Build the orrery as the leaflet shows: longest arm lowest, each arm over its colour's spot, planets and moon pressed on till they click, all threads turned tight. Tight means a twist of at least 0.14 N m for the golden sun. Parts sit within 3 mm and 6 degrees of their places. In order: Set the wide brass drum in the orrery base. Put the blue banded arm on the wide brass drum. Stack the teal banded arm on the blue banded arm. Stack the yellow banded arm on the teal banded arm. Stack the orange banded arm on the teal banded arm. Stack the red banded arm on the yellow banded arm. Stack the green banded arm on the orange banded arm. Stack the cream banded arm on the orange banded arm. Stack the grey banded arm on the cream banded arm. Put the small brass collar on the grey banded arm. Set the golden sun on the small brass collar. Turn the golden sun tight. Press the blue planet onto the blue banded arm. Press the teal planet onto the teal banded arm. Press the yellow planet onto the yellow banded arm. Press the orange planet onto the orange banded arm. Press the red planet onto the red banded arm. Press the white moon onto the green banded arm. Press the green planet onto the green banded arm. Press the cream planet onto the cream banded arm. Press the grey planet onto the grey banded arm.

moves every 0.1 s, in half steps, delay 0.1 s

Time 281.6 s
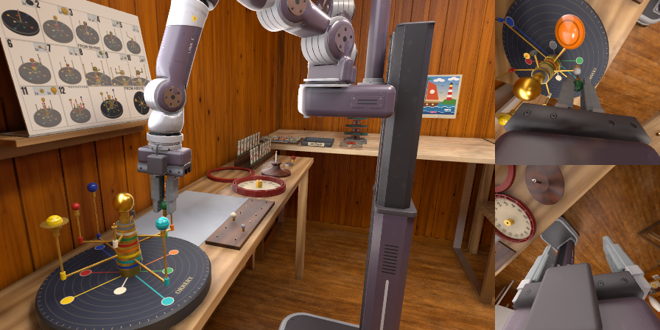C514 R576536616500600500576500565094e579414588 L455564401494600499598506482018e485444417

L500518500
L500522500
hold
hold
hold
L500506500501500496500
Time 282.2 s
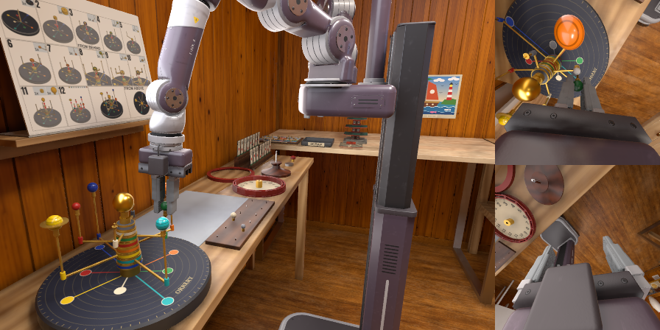C514 R577536616500600500576500565094e579415588 L455565401493600499598507482018e485445417

L498494500502500491500
L496488501502500487500
L496488501502500487500
L498488500500500492500
L500486500
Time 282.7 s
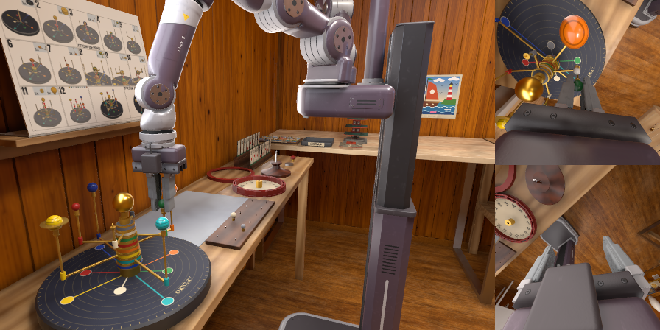C514 R576536616500600501576500565094e579414588 L454563400502600500598498482018e484445418

hold
L502492502500500500500
hold
hold
L506498501499500506500
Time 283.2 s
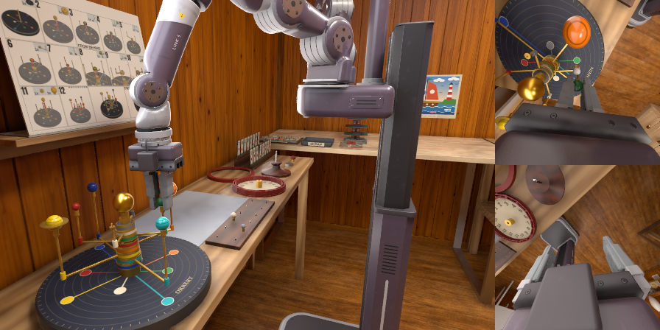C514 R576536615500600501576500565094e579414588 L454562400504600500598496482018e483445419

L506504501500500508512
L506502501
hold
hold
L500496500500502500500
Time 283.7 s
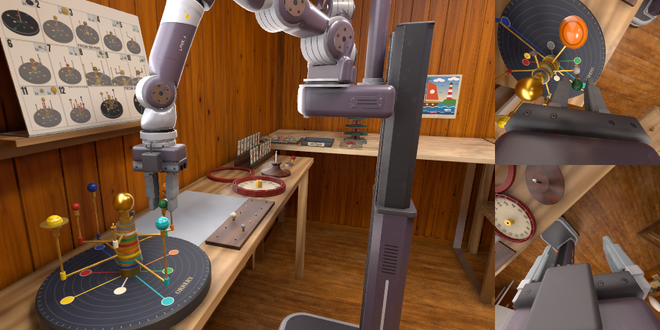C514 R576536616500600500576500565094e579414588 L455563401500600500598500482030e484445418

L502478502500508500500
L505460505502516502500
L511452512502526500500
L518452519502534500500
L524466526504536497500
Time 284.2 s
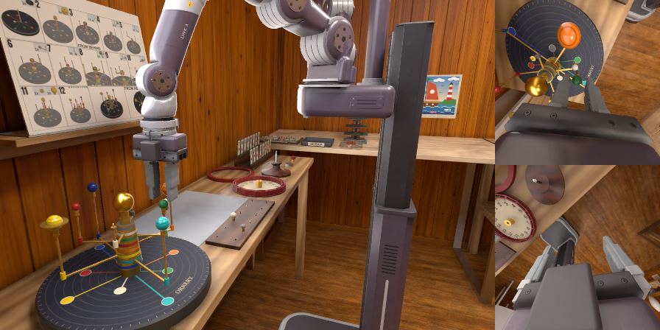C514 R576536616500600500576500565094e579414588 L455556402500600501596500471030e486439419

L527482531504536497500
L530496537504536497500
L532504538504538497500
L533510540504538497500
L535512542504536497500
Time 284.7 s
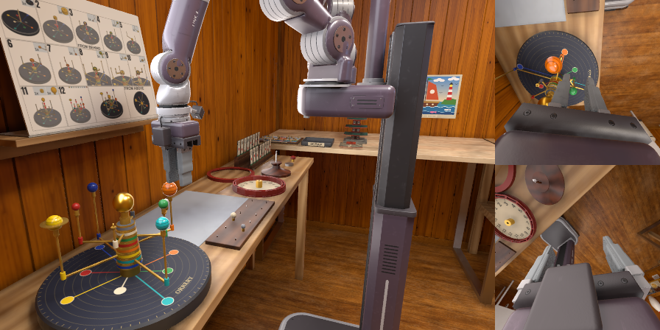C514 R576536616500600500576500565094e579414588 L462552410502600503580500439030e488432423

L535514544502536498500
L535514542502536498500
L533516542504536497500
L530520545503536495500
L527520543501536496500
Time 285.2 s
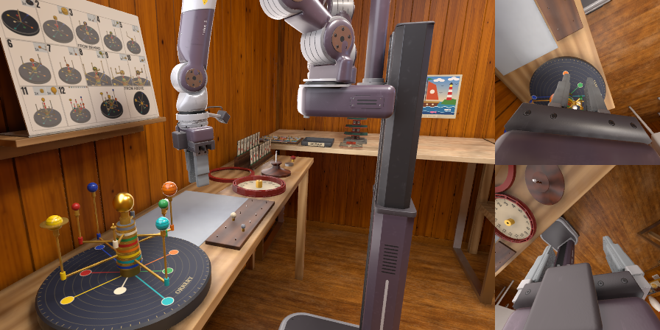C514 R576536616500600500576500565094e579414588 L471556422506600504554500416030e486432428

L528522545501536496500
L524524546502536498500
L524528546502536498500
L521528545502536498500
L520528547502536498500
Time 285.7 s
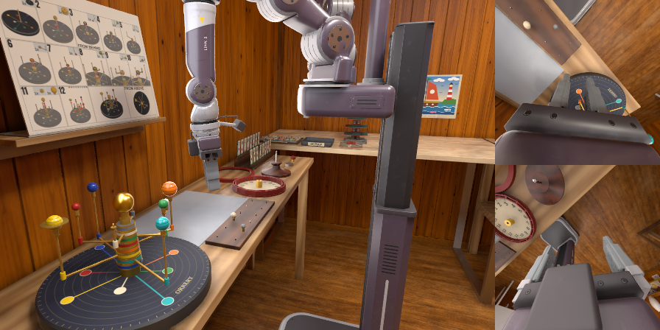C514 R576536616500600500576500565094e579414588 L478563435510599502522500402030e481437436

L518530547501536496500
L518532547499536496500
L520534547500536498500
L520534547502536498500
L518534547501536496500
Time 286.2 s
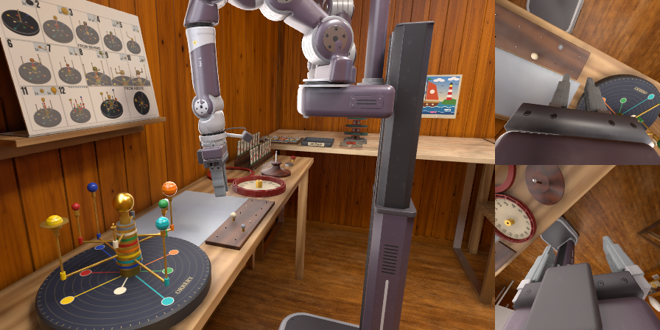C514 R576536616500600500576500565094e579414588 L482572448514599498487500401030e478445449

L514536548499536496500
L514538548500538498500
L512536549500536498500
L512536549500536498500
L510538549500536498500e502540563
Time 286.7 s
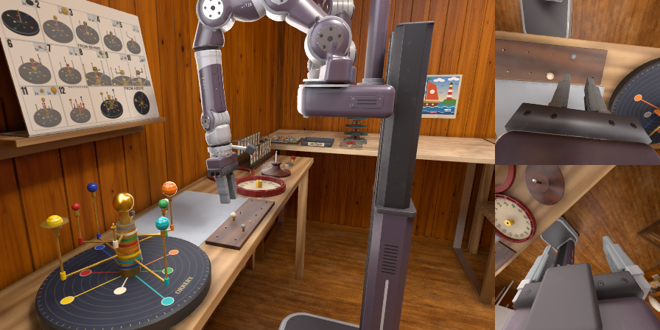C514 R576536616500600500576500565094e579414588 L486582461516598492454500411030e479456465

L510540549500536498500e501542565
Re502502498 L510538547500536498500e508540562
L508534541500532498500
L505528536500526498500
L504516520500514500500
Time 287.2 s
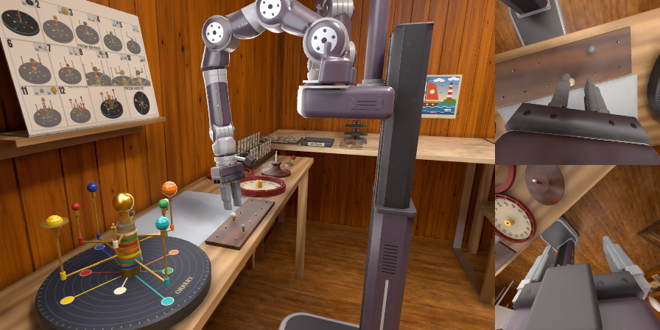C514 R576536616500600500576500565094e579415587 L488593474514598485427500432030e481467482

hold
L500498498
hold
hold
hold
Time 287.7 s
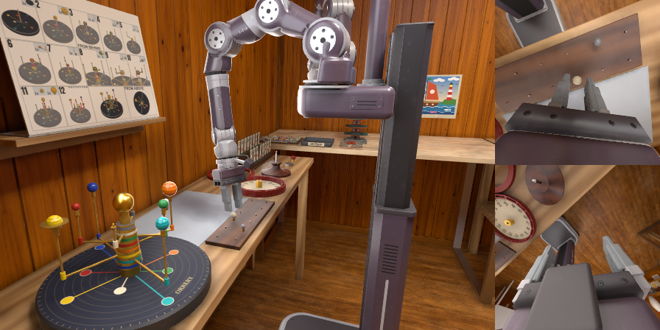C514 R576536616500600500576500565094e579415588 L488595477513598484423500436030e482469486

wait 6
L502500498
L501500496
hold
hold
hold
L500514500
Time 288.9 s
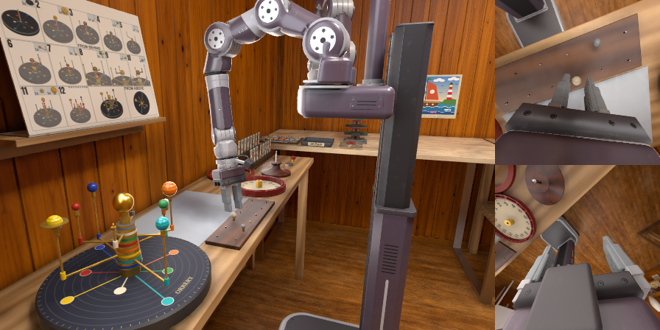C514 R576536616500600500576500565094e579415588 L488595477513598484423500436030e482469485

L500528500
L500532498500502500500
L500530498
L500520498
L502508498
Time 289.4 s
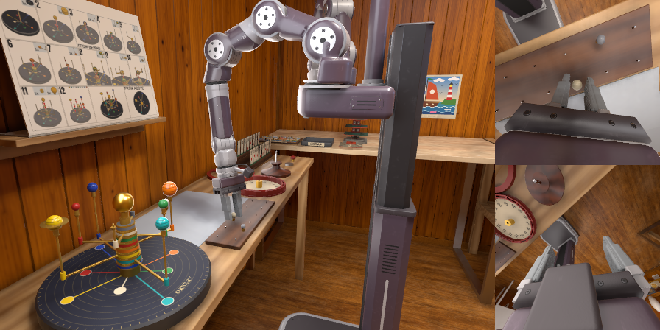C514 R576536616500600500576500565094e579415588 L488603477514598484423500437030e481476486

hold
hold
hold
L500500500500500500470
hold
L502498498
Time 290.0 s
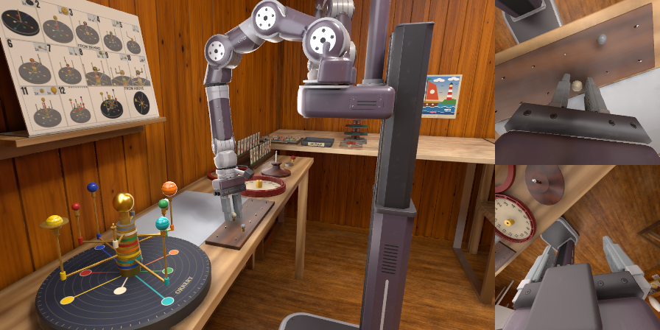C514 R576536616500600500576500565094e579415588 L488603477513598484423500437028e481477486

hold
L502496498
L502480498
L502460498
L501438496
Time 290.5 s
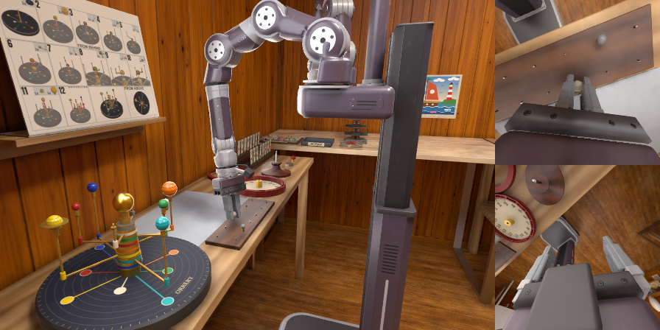C514 R576536616500600500576500565094e579415588 L488601477513598484423500437017e482475486

L498424492
L487418478500504500500
L472422463500510500500
L456430446500516498500
L446436433498520498500
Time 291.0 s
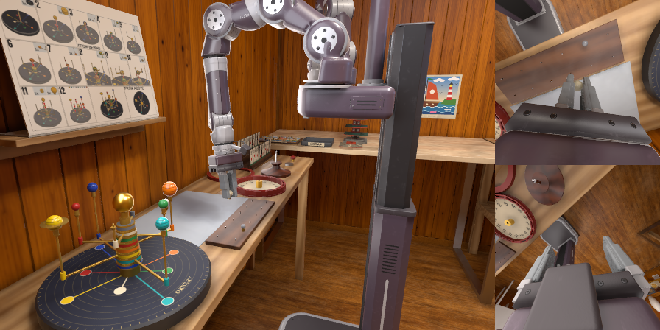C514 R576536616500600500576500565094e579415588 L484582473512598484420500440017e481456481

L440442426498522500500
L438446425498522500500
L438446425498522500500
L440448424498522500500
L441450420498522500500
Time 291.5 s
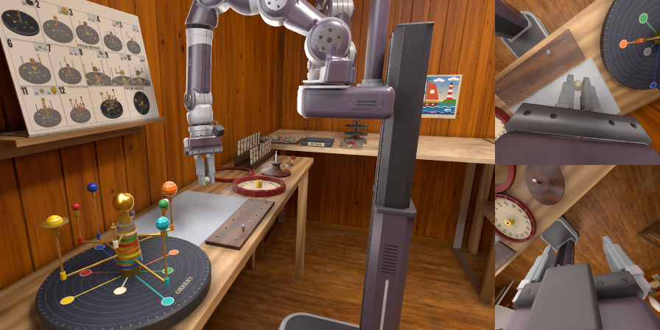C514 R576536616500600500576500565094e579415588 L469566455509598482410500456017e478442464

L442452416498524500500
L445456411498524500500
L447460409498524500500
L450462406498524500500
L456466403498526500500
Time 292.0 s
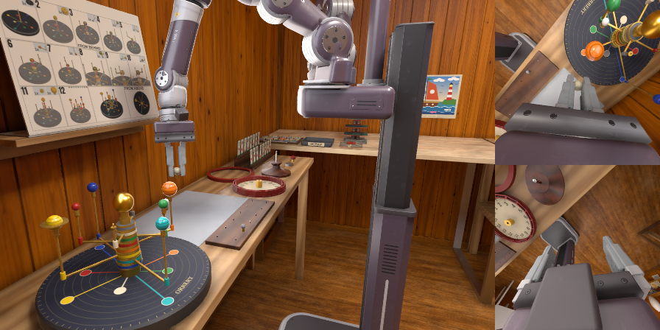C514 R576536616500600500576500565094e579415588 L453554433505598480403501477017e480435448

L459470400498526502500
L463474399498524502500
L467476397498524500500
L469480396498524500500
L470492402498524500500
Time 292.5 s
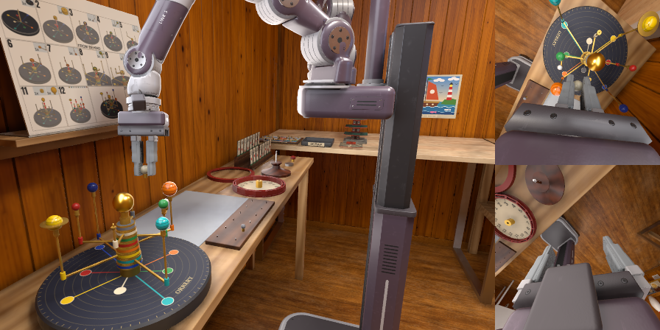C514 R576536616500600500576500565094e579415588 L443547407501598480400501500017e482435432

L474510411498522500500
L480532433498516502500
L487550454498510502500
L493556475498506502500
L498550490
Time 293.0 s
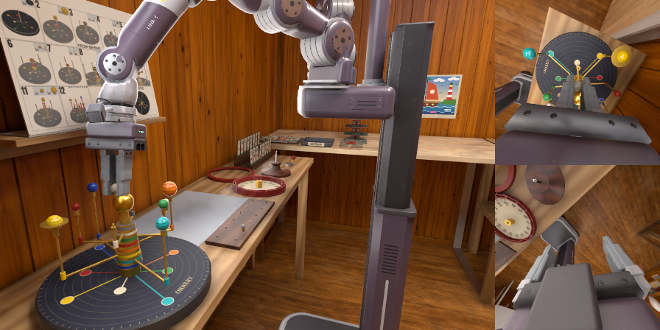C514 R576536616500600500576500565094e579415588 L436552386497598480401500517017e482447421

L502528498498502500500
L502508500
hold
hold
hold
hold
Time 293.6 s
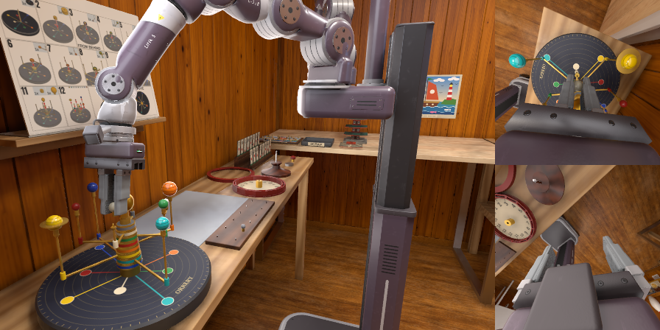C514 R576536616500600500576500565094e579415588 L435559385496598479402500518017e480453420

L504498501
hold
L502498502
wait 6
L502502489
L500506482
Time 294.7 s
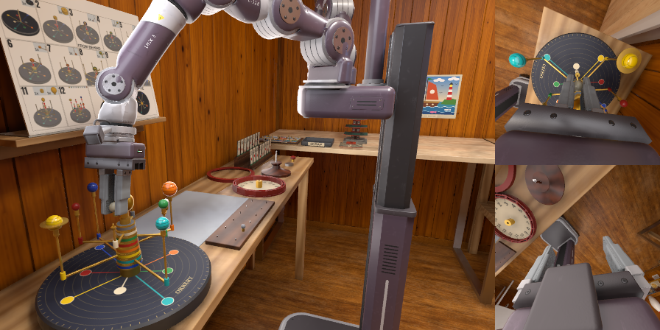C514 R576536616500600500576500565094e579415588 L436559385496598479402500518017e480453420

L499508486
L501508494
L502510500
L502510502
L500504502
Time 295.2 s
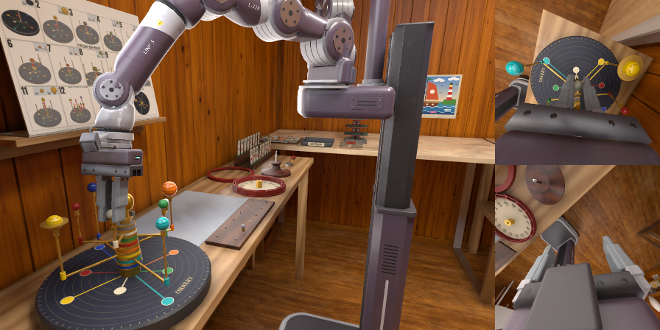C514 R576536616500600500576500565094e579415588 L435562382497598480402500518017e480456418

L500500500
L502502498506500501500
L501506496511500502500
L501510496508500500500
L502512498504500501500
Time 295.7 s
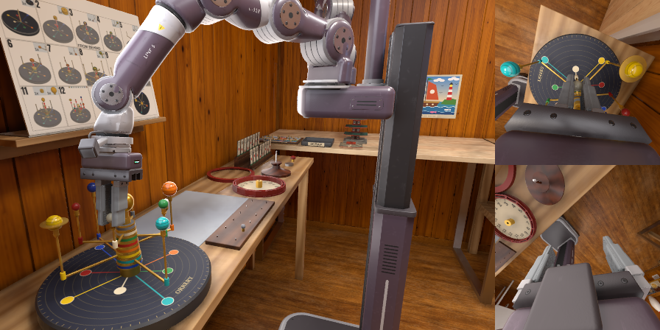C514 R576536616500600500576500565094e579415588 L435564382496599483402499518017e480458417

L502512500
L502514502
L502516500
L502520500
hold
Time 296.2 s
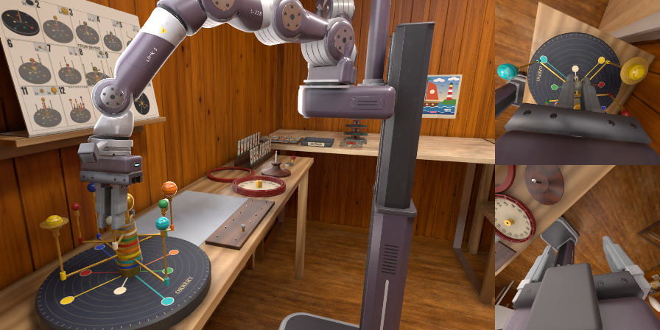C514 R576536616500600500576500565094e579415588 L435565382495599485402498518017e480460416

L502520502
hold
hold
L502506502500500498500
L502494502495500497500
L503490504491500498500
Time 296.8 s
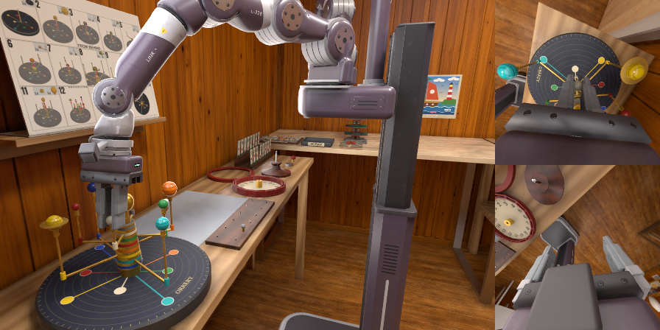C514 R576536616500600500576500565094e579415588 L435565382495599484402498518017e480460416

L501488504488500500500
L501486506490500500500
L503484504
L502488502498500500500
hold
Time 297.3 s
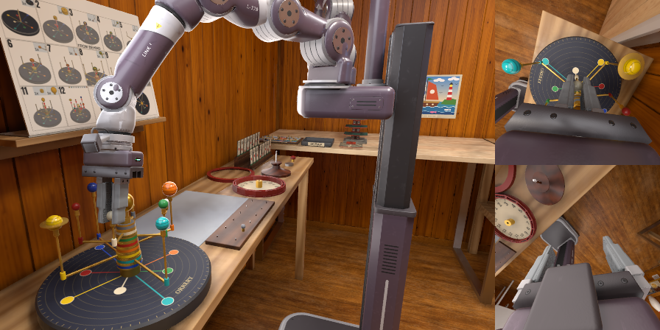C514 R576536616500600500576500565094e579415587 L435563383497597477402501518017e479456419

hold
hold
L501498496502500502500
L501502496506500501512
L503502495
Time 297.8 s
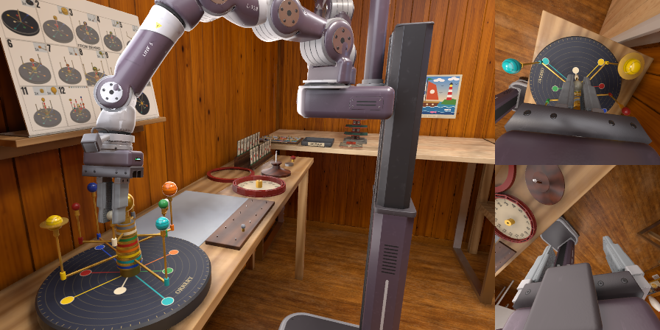C514 R576536616500600500576500565094e579415587 L435563383497597477402501518017e480457419

hold
hold
L500496502
L502478502
L507460503
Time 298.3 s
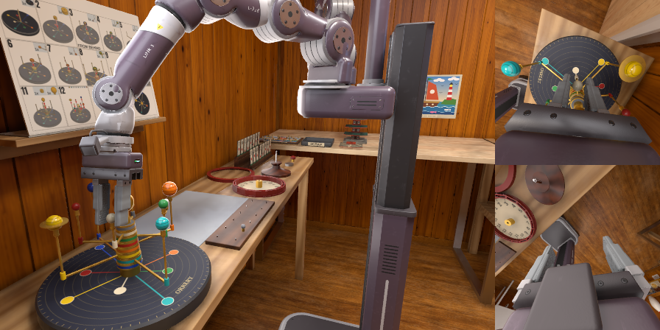C514 R576536616500600500576500565094e579415588 L435563382497598479402500518029e480457418

L516448509500498500500
L526446519502494500500
L541458531502492500500
L555478542500490500500
L568498554500488500500
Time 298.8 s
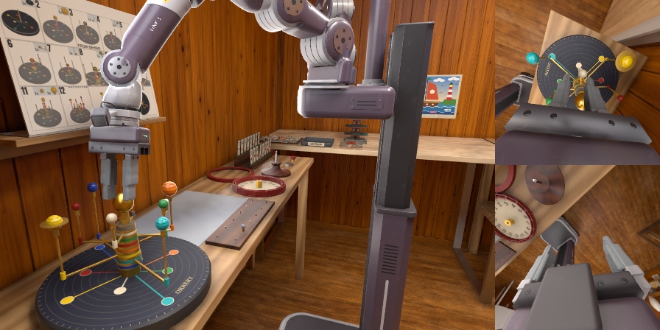C514 R576536616500600501576500565094e579415588 L440551386497598479401500515029e483444421

L577510560502484500500
L582516563502484498500
L581518565502484498500e503476524
L577520570502484500500e499484527
Re501500504 L574524573502484500500e500496531
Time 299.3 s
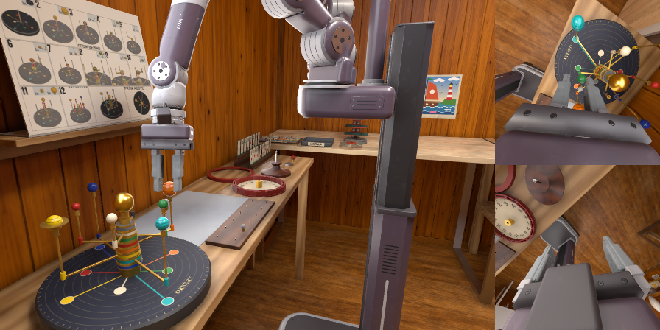C514 R576536616500600500576500565094e579414588 L459554402499598479400500502029e486434427

L572528575502484498500
L566530576502484498500
L561534578500484500500
L557536580500484500497
L553536581502484500497
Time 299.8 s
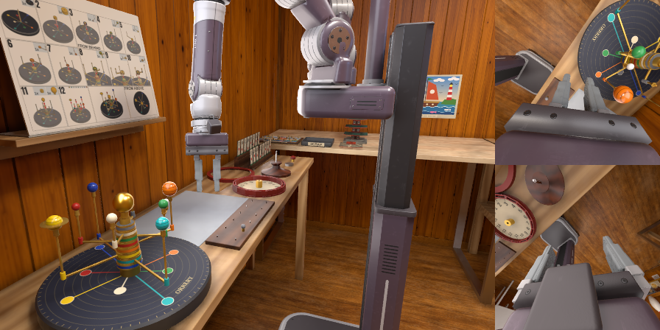C514 R576536616500600501576500565094e579414588 L477561422503598479401500487029e489437438

L547540582502486500500
L543542583502486500500
L543544581502486500500
L540552578502486500500
L535562571502488500500
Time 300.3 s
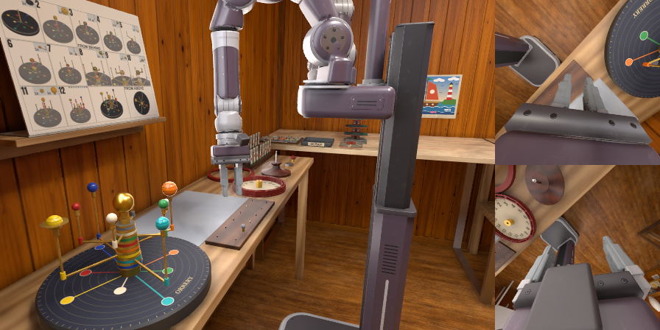C514 R576536616500600500576500565094e579414588 L489572445505598479403500474026e493447457

L527574554502490500500
L519580535502492500500
L510570518
L503550505
L500526500
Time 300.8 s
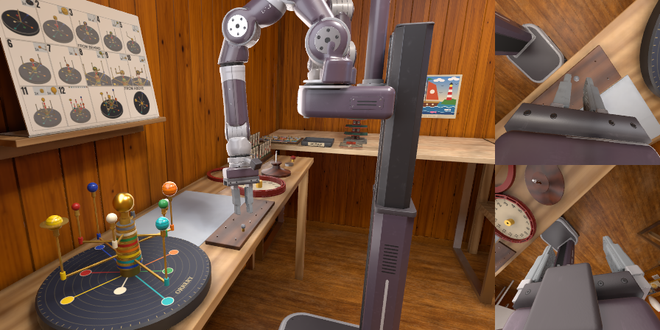C514 R576536616500600500576500565094e579414588 L496591458507598479406500467026e495466469

hold
hold
hold
L500500498
hold
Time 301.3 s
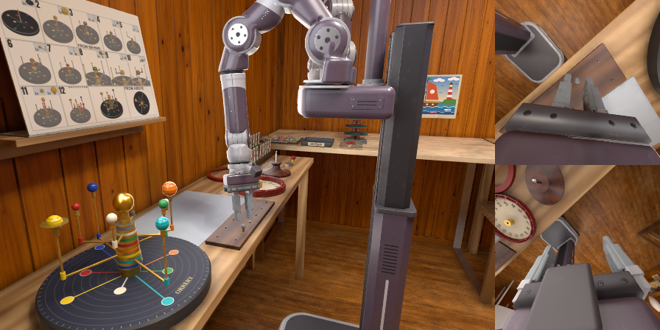C514 R576536616500600500576500565094e579414588 L496595458507598480406500467026e495469469

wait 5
L500500498
hold
hold
L500514500
L500528500
L500534500
L500530498
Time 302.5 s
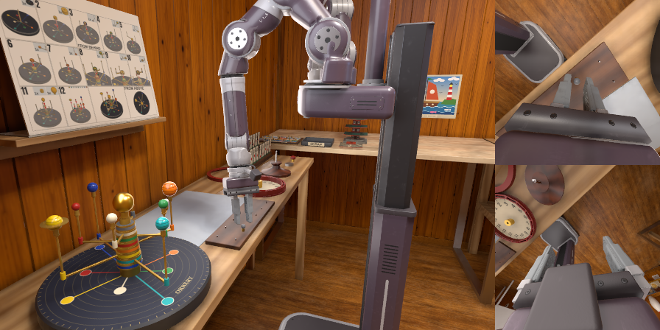C514 R576536616500600500576500565094e579414588 L496598458507598480406500467026e494472469

L500520498
L502508498
L502502500
hold
hold
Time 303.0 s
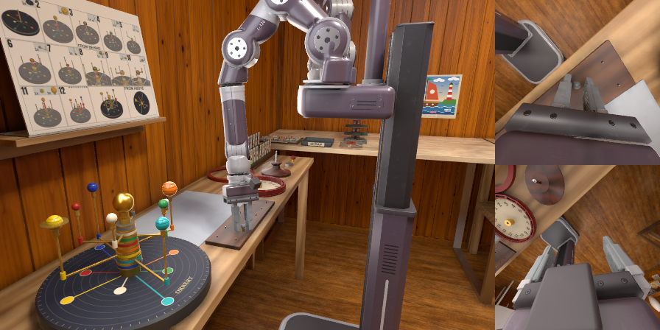C514 R576536616500600500576500565094e579414588 L496603458507598480406500467026e495477469

L500498498500500500474
hold
hold
hold
L502498498
L502486498
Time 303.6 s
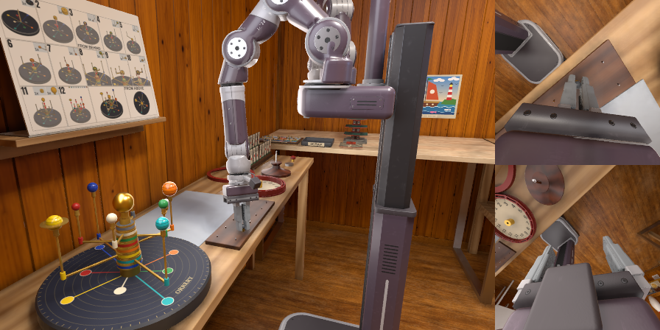C514 R576536616500600500576500565094e579414588 L495603458507598480406500467012e494477469

L498472498
L482466493
L467462486500502500500
L447454482500504500500
L432446477500504500500
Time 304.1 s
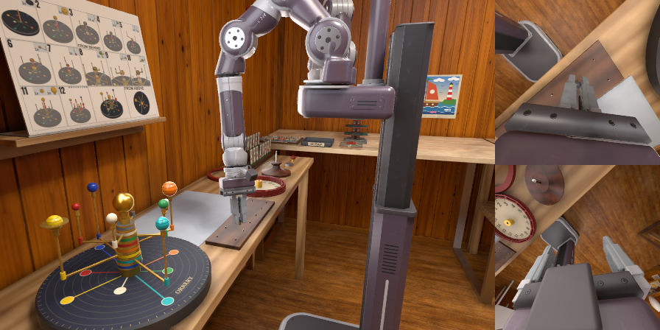C514 R576536616500600500576500565094e579414588 L492596457507598480406500467012e492470467

L425440474500504500500
L423440473500506500500
L424442468500506500500
L425444462498506500500
L426448456498506500500
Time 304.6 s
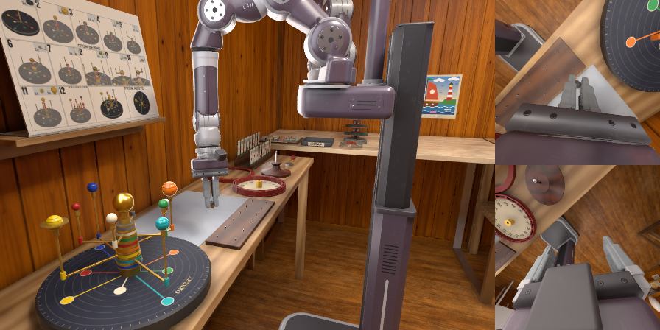C514 R576536616500600500576500565094e579414588 L472580450506598481404500472012e479455461

L427452450498506500500
L427456443500506500500
L428458439500506500500
L432462434498506500500
L433466432498508500500
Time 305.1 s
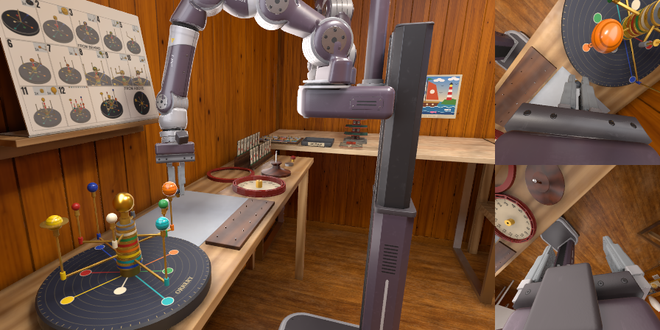C514 R576536616500600500576500565094e579414588 L452568436505598480403501477012e475447450

L437468429498508502500
L441470430498506502500
L454478444498504500500
L469486459500504500500
L485492478
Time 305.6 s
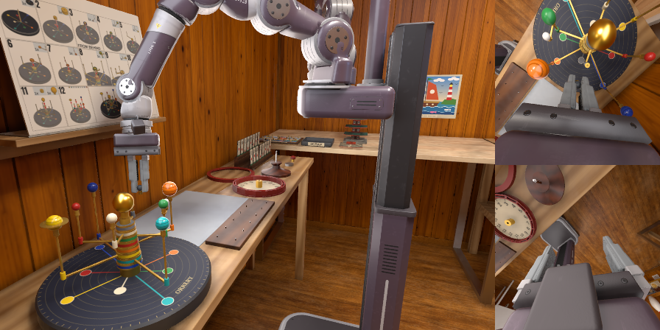C514 R576536616500600500576500565094e579414588 L435560419504598480402501482012e474449440

hold
L502496500
hold
hold
hold
